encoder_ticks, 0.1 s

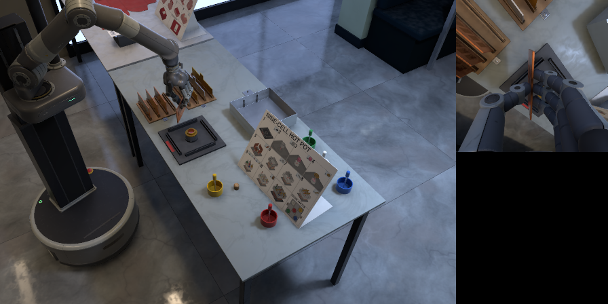R joints -40 42 24 97 -43 47 38, 393 506 965, 11 7 -99, 86 50 13, 0, tips 0 -13 175, 30 9 178, 0 9 178, -30 10 177. Torso joints 843. Base. Camera 1610 -412 2199, -48 49 -73, 71 70 0
1596,2530,2327,3157,1560,2580,2483,0,0,-13,175,30,9,178,0,9,178,-30,10,177,843,0,0,2048

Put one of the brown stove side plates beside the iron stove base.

1617,2543,2289,3104,1580,2621,2544,0,0,0,169,30,2,175,0,2,175,-30,5,175,843,0,0,2048
